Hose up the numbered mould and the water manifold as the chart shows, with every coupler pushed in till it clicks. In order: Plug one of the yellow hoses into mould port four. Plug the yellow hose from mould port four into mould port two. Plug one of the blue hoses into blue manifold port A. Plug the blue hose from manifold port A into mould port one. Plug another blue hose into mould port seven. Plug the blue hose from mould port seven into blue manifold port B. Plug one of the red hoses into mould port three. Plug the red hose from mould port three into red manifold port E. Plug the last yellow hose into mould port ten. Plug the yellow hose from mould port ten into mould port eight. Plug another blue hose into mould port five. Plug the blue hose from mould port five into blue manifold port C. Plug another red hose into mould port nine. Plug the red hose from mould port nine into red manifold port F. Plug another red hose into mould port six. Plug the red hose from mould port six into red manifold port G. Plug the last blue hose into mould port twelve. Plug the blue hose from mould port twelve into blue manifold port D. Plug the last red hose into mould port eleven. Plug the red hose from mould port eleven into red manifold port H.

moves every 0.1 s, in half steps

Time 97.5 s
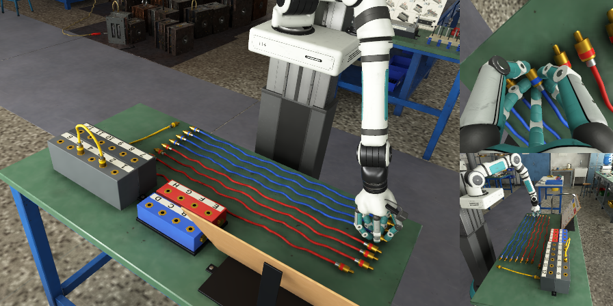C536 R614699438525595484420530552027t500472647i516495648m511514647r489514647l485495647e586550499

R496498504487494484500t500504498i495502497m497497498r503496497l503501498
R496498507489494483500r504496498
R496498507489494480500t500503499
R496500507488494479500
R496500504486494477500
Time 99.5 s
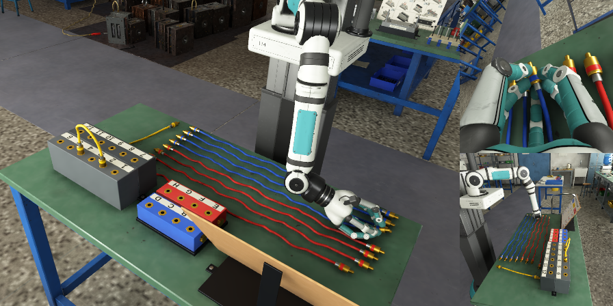C536 R612695439586538467464592513020t500477646i515495648m509512646r491512647l485495647e560573491

Rr503497498
Rt500501499i494502497m498498499r503496498l505502498
Rt500504498i489503494m495494496r506492495l509503495
Rt500508496i484505490m492490493r509488492l515505492
Rt500508496i482506489m491489492r511487491l517506490
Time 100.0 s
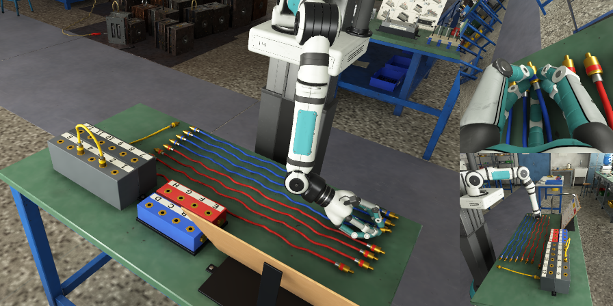C536 R613695439586538467464592513014t500481644i513495647m508510645r491510646l485494647e560573491

hold
Rt500505498
hold
hold
R500476503497500508500
R500446503495498524500
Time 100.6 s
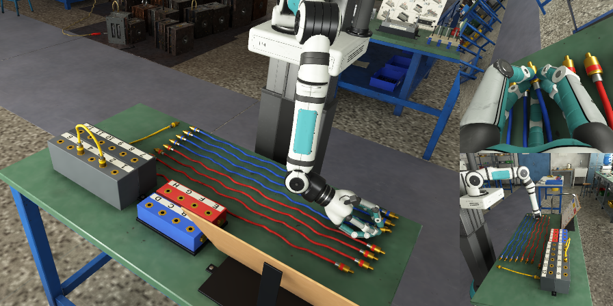C536 R612693439586540467462592513013t500482644i513495647m508509645r491510646l485494647e560570491

R484428501495496538500
R462430501497494548500
R434446498498490552500
R410466493499488554500
R395480490502486554500
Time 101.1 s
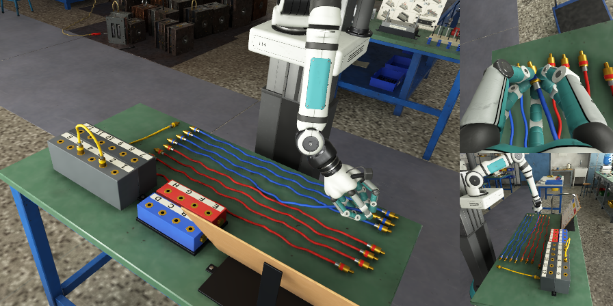C536 R599679438564571470427568506013t500482644i513495647m508509645r491510646l486494647e561541499

R393486490504484552500
R397488489504484550500
R403490492504484544500
R407490493504482541500
R407492493504482541500
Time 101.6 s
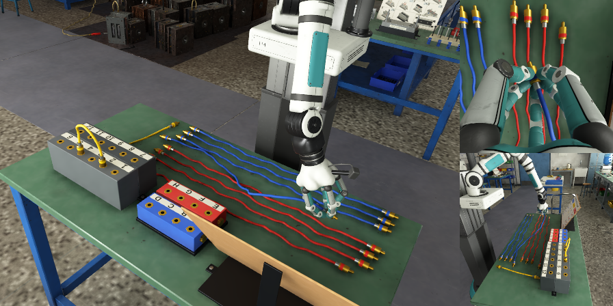C536 R571677435533592480405532494013t500482644i513495647m508509645r491510646l486494647e556532504

R405492492502482540500
R405492492501482541500
R402492494499480542500
R404492493499480542500
R407492493499482542500
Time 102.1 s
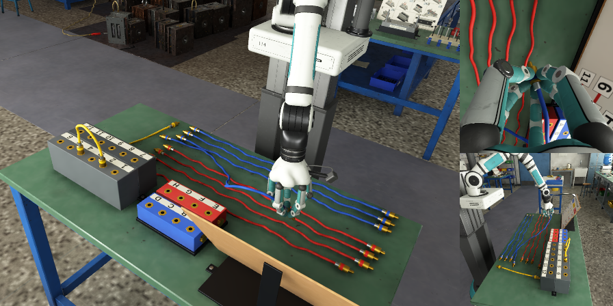C536 R545675433500599484403496476013t500482644i513495647m508509645r491510646l486494647e553530505

R411494495498482541500
R415494493498484538500
R417494495498486538500
R415494496498486541500
R407494496498486544500
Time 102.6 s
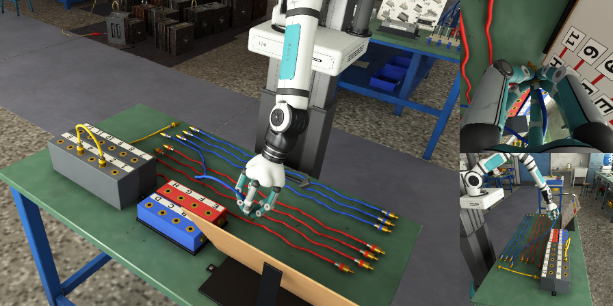C536 R521673430469593480415464463013t500482644i513495647m508509645r491510646l486494647e551532504

R395494493499486545500
R390494493499490540500
R388492494497494528500
R401492496497496517500
R421494499497500508500
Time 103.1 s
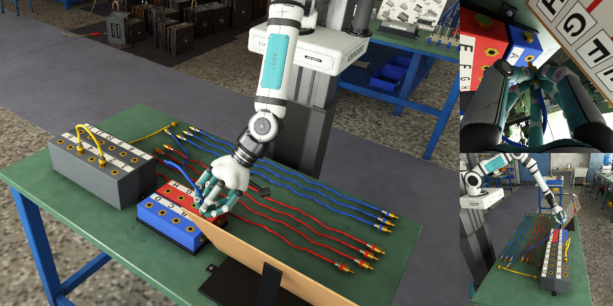C536 R493671427446581476432441456013t500482644i513495647m508509645r491510646l486494647e543537503

R453498501
R483498503499500501500
hold
hold
hold
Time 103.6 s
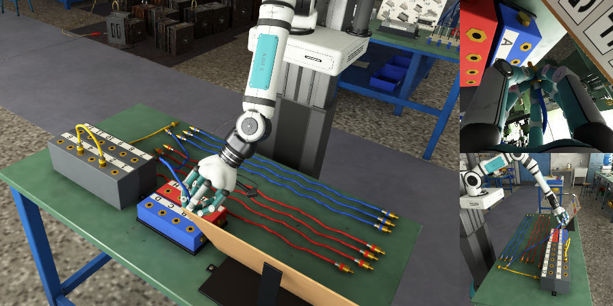C536 R487671427445580475433440457013t500482644i513495647m508509645r491510646l486494647e540538503

hold
hold
R500500506
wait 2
R500510506499500501500
R500522503
R501528501500500503500
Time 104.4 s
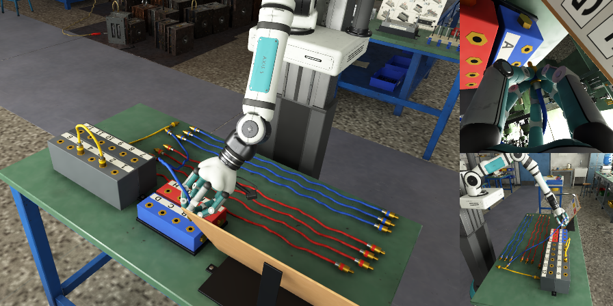C536 R487673427444579475433439458013t500482644i513495647m508509645r491510646l486494647e540540502

R503524503499500504500
R501518504
R500514503
R499512504
R500510506
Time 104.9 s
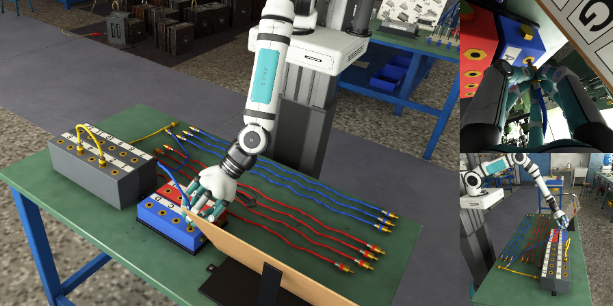C536 R487679426443578475434438458013t500482644i513495647m508509645r491510646l486494647e540545500

R500510506
R501510504
R500508506
R500504506
hold
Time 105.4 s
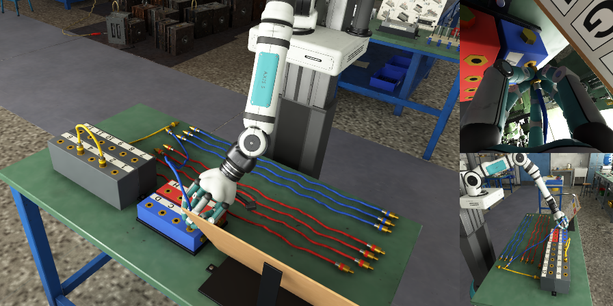C536 R487680426443578474434438458013t500482644i513495647m508510645r491510646l486494647e540546500

hold
hold
hold
hold
hold
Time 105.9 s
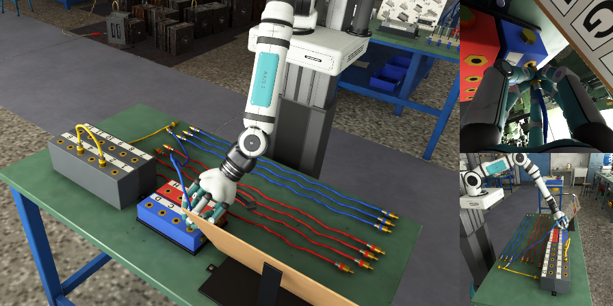C536 R487680426443578474434438458013t500482644i513495647m508510645r491510646l486494647e540546500

hold
hold
hold
hold
hold
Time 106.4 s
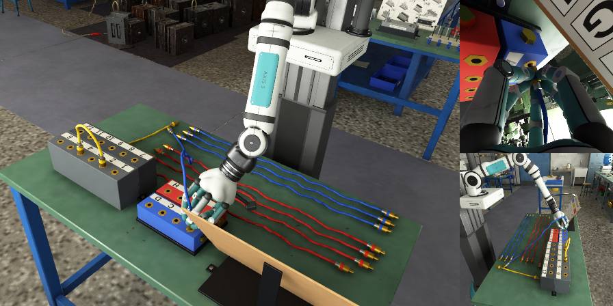C536 R487680426443578474434438458013t500482644i513495647m508510645r491510646l486494647e540546500

hold
hold
hold
hold
hold
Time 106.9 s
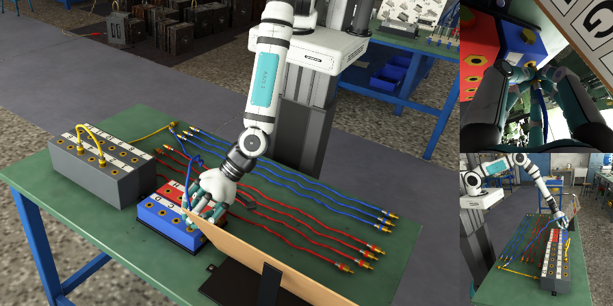C536 R487680426443578474434438458013t500482644i513495647m508510645r491510646l486494647e540546500

hold
hold
hold
R500504506t500507496i479507486m489487489r512485488l520508487
R500506506500500497500t500516491i468511475m482478479r519475477l531511477
R498508507t500522486i461513465m478472470r523469467l538514467
